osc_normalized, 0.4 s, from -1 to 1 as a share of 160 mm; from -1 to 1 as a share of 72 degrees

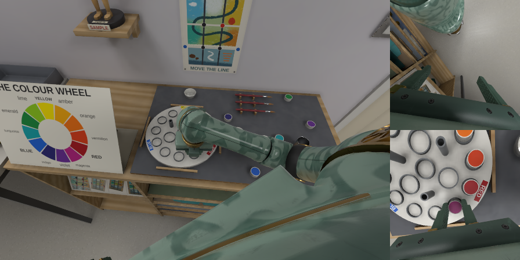R 369 -183 866, 15 -7 -99, -51 -86 -1, 30. L 223 275 705, 10 -2 -99, -16 99 -4, 110. Base. Head -30 55. Camera 108 -36 1426, 49 -29 -82, -50 -87 0

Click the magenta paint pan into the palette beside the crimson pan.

[0.000, 0.000, 0.000, -0.001, -0.004, 0.000, 0.23, 0.000, 0.000, 0.000, 0.000, 0.000, 0.000, -1.00, 0.000, 0.000, 0.000, 0.000, 0.000]
